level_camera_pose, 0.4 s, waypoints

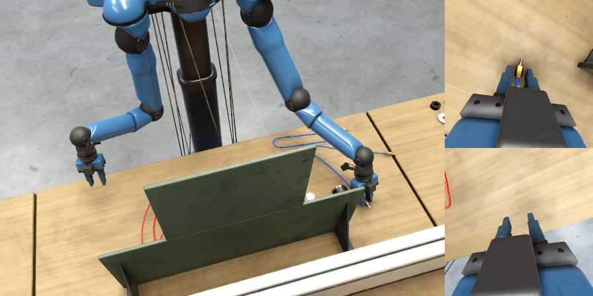R -562 1341 794, 1 97 -26, -100 0 -7, 37. L 480 1457 741, 18 93 -32, -87 0 -50, 29. Base. Camera 1473, -5 82 57, 100 6 0
R359835449501597474400500493037 L620864435518593468413500450029 B500500500

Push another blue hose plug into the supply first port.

L620864435518593468413500450000
